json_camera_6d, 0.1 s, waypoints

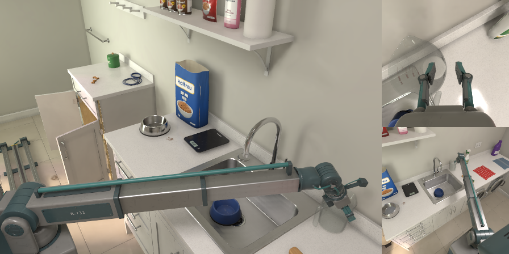R 574 312 1118, 55 66 52, 12 55 -83, 45. Camera 1887, 0 -86 -52
{"arm": {"position": [0.574, 0.312, 1.118], "rotation": [0.828, -0.515, -0.223, 0.121, 0.551, -0.826], "gripper": 0.045}}

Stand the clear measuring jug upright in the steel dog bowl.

{"arm": {"position": [0.581, 0.321, 1.125], "rotation": [0.827, -0.522, -0.210, 0.136, 0.547, -0.826], "gripper": 0.045}}
